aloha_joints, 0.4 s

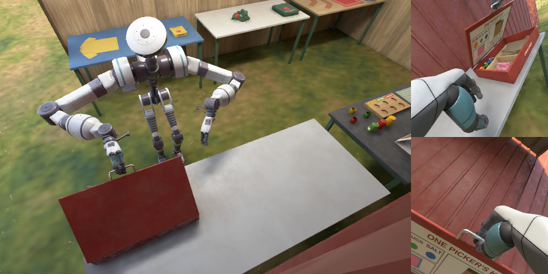R joints 82 77 -58 127 -1 -47 84, 761 -351 407, 80 0 -60, 60 0 80, 0, tips 20 54 151, 31 62 153, 6 61 151. L joints 56 63 -37 134 52 -60 27, 595 182 191, 16 -11 -98, -82 53 -19, 44, tips 22 -26 153, 30 -90 155, 6 -90 155. Torso joints 470. Base. Camera 1424 -182 1369, -57 25 -78, 40 92 0
[0.981, 1.103, -0.647, 2.338, 0.901, -1.051, 0.478, 0.37, 0.022, -0.026, 0.153, 0.030, -0.090, 0.155, 0.006, -0.090, 0.155, 1.432, 1.347, -1.015, 2.208, -0.016, -0.825, 1.467, 0.00, 0.020, 0.054, 0.151, 0.031, 0.062, 0.153, 0.006, 0.061, 0.151, 0.470, 0.000, 0.000, 0.000]

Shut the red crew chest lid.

[0.982, 1.102, -0.647, 2.339, 0.899, -1.053, 0.479, 0.37, 0.022, -0.026, 0.153, 0.030, -0.089, 0.155, 0.006, -0.090, 0.155, 1.265, 1.436, -1.028, 2.309, -0.285, -0.860, 1.689, 0.00, 0.025, 0.081, 0.138, 0.029, 0.043, 0.143, 0.007, 0.058, 0.149, 0.470, 0.000, 0.000, 0.000]
